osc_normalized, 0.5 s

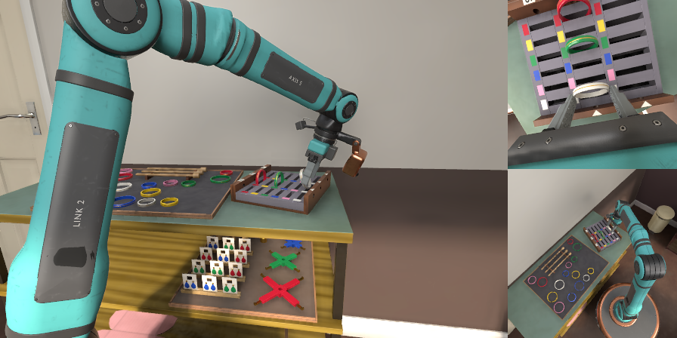R 426 -562 64, 19 26 -95, 81 -58 0, 61. Camera -341 -292 314, 95 -13 -27, -14 -99 -3

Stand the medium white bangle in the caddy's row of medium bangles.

[-0.037, -0.051, -0.014, -0.227, 0.154, 0.002, -0.07]
